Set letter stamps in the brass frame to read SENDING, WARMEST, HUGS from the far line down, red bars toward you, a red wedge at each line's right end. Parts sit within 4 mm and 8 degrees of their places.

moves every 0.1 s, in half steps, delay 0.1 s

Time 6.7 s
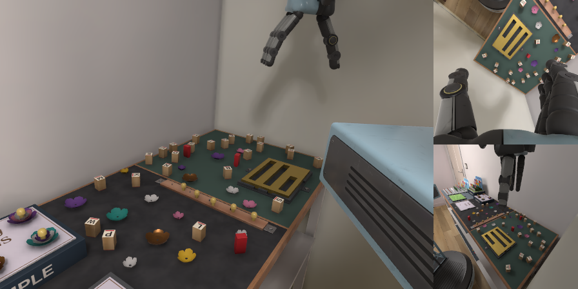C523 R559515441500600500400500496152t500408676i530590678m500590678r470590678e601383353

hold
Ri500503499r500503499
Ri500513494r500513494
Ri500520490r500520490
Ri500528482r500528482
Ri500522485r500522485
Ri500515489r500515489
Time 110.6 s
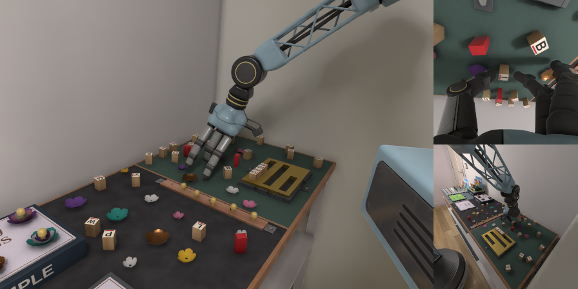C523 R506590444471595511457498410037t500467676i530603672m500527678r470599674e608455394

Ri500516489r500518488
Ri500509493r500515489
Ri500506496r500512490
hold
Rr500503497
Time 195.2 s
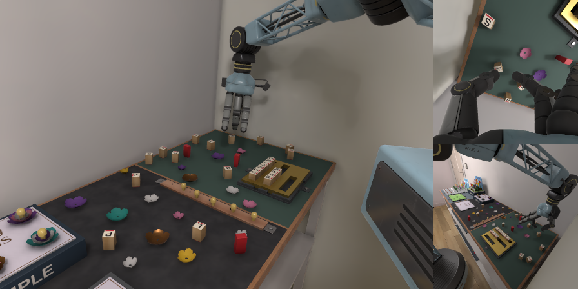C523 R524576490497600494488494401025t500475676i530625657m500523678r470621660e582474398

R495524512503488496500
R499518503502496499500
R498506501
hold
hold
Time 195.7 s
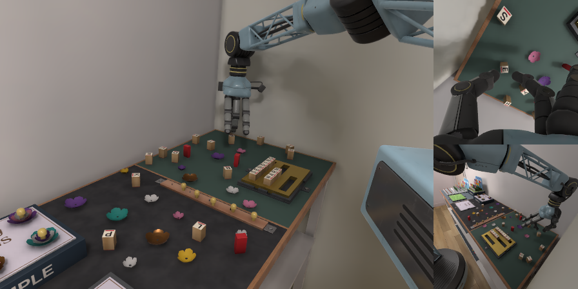C523 R523580494500600495502495400025t500475676i530625657m500523678r470625657e575483399

R498520501t500498500m500502501
R498540501
R498546501
R498530501e503524501
R500514500
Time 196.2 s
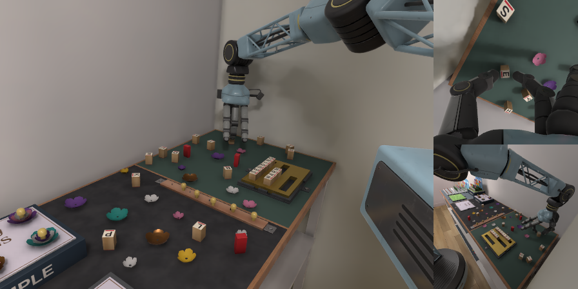C523 R522587495500600495502495400028t500473676i530625657m500525678r470625657e574488399

R500506500
hold
hold
Rt500503500m500497500
Rt500506500m500494500
hold
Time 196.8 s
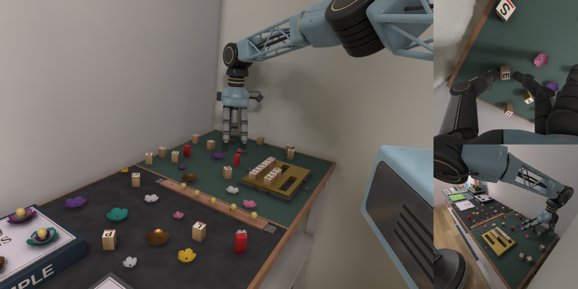C523 R522589495500600495502495400028t500473676i530625657m500525679r470625657e574490399

Rt500506500m500494500
Rt500504499i500499501m500494498r500499501
Rt500511496i500495504m500483493r500495504
Rt500518492i500493506m500473487r500493506
Ri500493506m500475488r500493506
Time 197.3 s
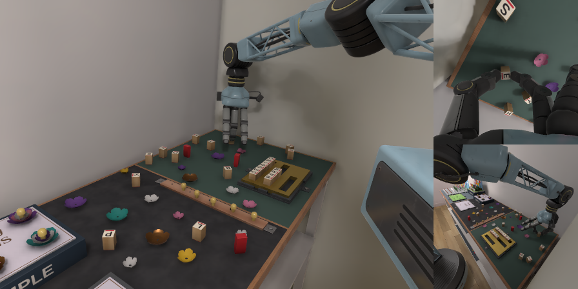C523 R522589494500600495502495400016t500479676i530624658m500518678r470624658e574490399

Ri500492506m500476489r500492506
Ri500492506m500475489r500492506
Ri500492506m500474488r500492506
R500496500t500517493i500492505r500492505
R500482500i500492505r500492505
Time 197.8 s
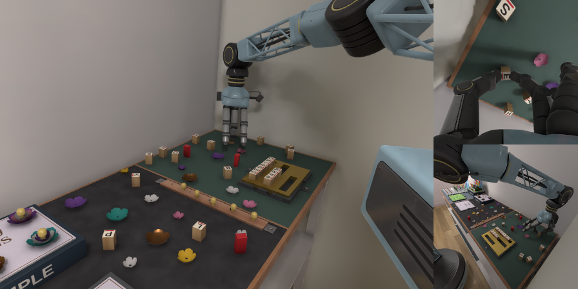C523 R522589494500600495502495400014t500480675i530612667m500517677r470612667e574490399

R503466496500504500500i500493504r500493504
R510450484500516500500i500492504r500492504
R519444468498532501500
R529454451496550500500i500494503r500494503
R536472439494564501500i500494503r500494503
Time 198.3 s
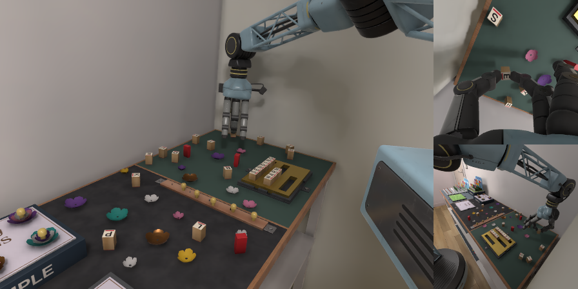C523 R524579491499600495490495401014t500480675i530601674m500517677r470600674e580478399

R538484431492570502500
R542484424493576504500
R545486421494580505500
R545488418494582505500
R547490417494582505500
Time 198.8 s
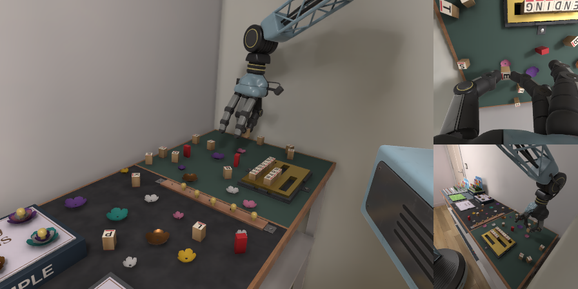C523 R534574472493600493431490428014t500480675i530595676m500517677r470595676e597452393

R544490416494582505500
R546492415495582507500
R544494416497582508500
R547496417497582508500
R544498416498582505500
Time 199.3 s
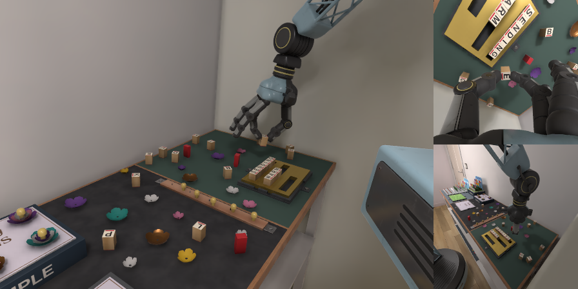C523 R546572450483599500401483497014t500480675i530595676m500517677r470595676e606426379

R543506422498576505500
R535514432500566504500
R525524453499546503500
R510530477500522500500
R503526494500506500500
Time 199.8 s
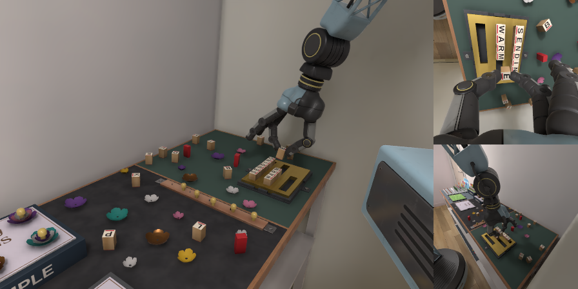C523 R555575432482598512420478557014t500480675i530595676m500517677r470595676e601411368

hold
hold
hold
hold
R498520501
